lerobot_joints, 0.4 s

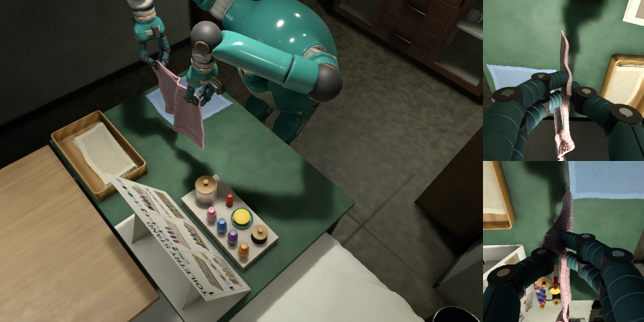R joints 154 62 -92 89 -51 91 60, 490 -82 311, 0 18 -98, -100 0 0, 0, tips 0 -8 146, 12 3 147, -12 4 148. L joints 151 67 -89 90 -53 94 56, 494 118 311, 0 -18 -98, 100 -2 1, 0, tips 0 8 146, 12 -3 146, -12 -4 147. Torso joints 355. Base. Camera 942 719 1057, -43 -40 -81, -73 68 5
{"right_j1.pos": 153.6, "right_j2.pos": 62.0, "right_j3.pos": -91.8, "right_j4.pos": 88.6, "right_j5.pos": -50.6, "right_j6.pos": 91.0, "right_j7.pos": 60.2, "right_grip.pos": 0, "right_thumb_x.pos": 0.0, "right_thumb_y.pos": -7.5, "right_thumb_z.pos": 146.2, "right_index_x.pos": 11.5, "right_index_y.pos": 3.4, "right_index_z.pos": 147.2, "right_middle_x.pos": -11.5, "right_middle_y.pos": 4.4, "right_middle_z.pos": 147.7, "left_j1.pos": 150.8, "left_j2.pos": 66.5, "left_j3.pos": -88.7, "left_j4.pos": 89.5, "left_j5.pos": -52.6, "left_j6.pos": 94.3, "left_j7.pos": 56.5, "left_grip.pos": 0, "left_thumb_x.pos": 0.0, "left_thumb_y.pos": 8.4, "left_thumb_z.pos": 145.6, "left_index_x.pos": 11.5, "left_index_y.pos": -2.7, "left_index_z.pos": 145.8, "left_middle_x.pos": -11.5, "left_middle_y.pos": -3.9, "left_middle_z.pos": 147.4, "t1.pos": 354.5, "forward.pos": 0.0, "left.pos": 0.0, "turn_left.pos": 0.0}

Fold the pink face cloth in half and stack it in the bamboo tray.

{"right_j1.pos": 153.6, "right_j2.pos": 60.7, "right_j3.pos": -91.6, "right_j4.pos": 87.9, "right_j5.pos": -50.5, "right_j6.pos": 90.9, "right_j7.pos": 61.0, "right_grip.pos": 0, "right_thumb_x.pos": 0.0, "right_thumb_y.pos": 16.1, "right_thumb_z.pos": 133.5, "right_index_x.pos": 11.5, "right_index_y.pos": -14.7, "right_index_z.pos": 137.7, "right_middle_x.pos": -11.5, "right_middle_y.pos": -14.6, "right_middle_z.pos": 137.7, "left_j1.pos": 150.8, "left_j2.pos": 65.3, "left_j3.pos": -88.6, "left_j4.pos": 89.1, "left_j5.pos": -52.7, "left_j6.pos": 94.2, "left_j7.pos": 57.4, "left_grip.pos": 0, "left_thumb_x.pos": 0.0, "left_thumb_y.pos": -13.9, "left_thumb_z.pos": 132.9, "left_index_x.pos": 11.5, "left_index_y.pos": 13.0, "left_index_z.pos": 137.7, "left_middle_x.pos": -11.5, "left_middle_y.pos": 15.3, "left_middle_z.pos": 137.3, "t1.pos": 354.6, "forward.pos": 0.0, "left.pos": 0.0, "turn_left.pos": 0.0}
